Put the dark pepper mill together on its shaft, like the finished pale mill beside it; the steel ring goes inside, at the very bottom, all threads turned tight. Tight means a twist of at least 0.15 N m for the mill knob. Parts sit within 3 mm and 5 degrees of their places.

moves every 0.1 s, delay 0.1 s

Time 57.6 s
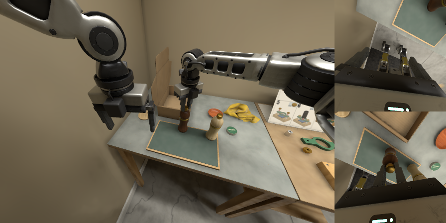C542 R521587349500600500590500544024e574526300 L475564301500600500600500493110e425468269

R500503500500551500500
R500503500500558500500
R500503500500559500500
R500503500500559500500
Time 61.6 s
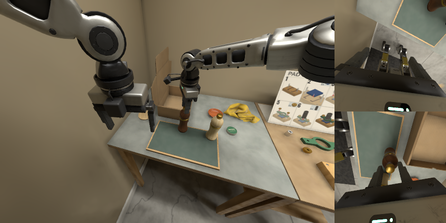C542 R521587349500600500467500594041e570513299 L475564301500600500600500493110e425468269

R501500500500441500500
R500500500500441500500
R499500500500441500500
R500500500500441500500
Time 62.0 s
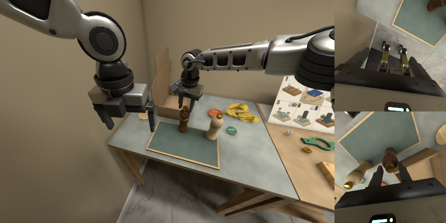C542 R521587349500600500406500534041e572516299 L475564301500600500600500493110e425468269

R500500500500441500500
R500500500500441500500
R500501500500441500500e501502500
R500500500500441500500
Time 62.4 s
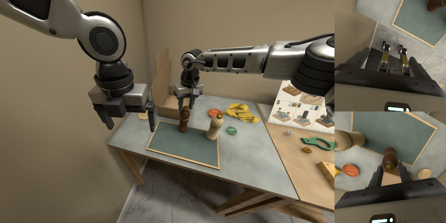C542 R521587349500600500409500459041e572519300 L475564301500600500600500493110e425468269

R500500500500441500500
R500500500500441500500
R500500500500441500500
R500500500500441500500
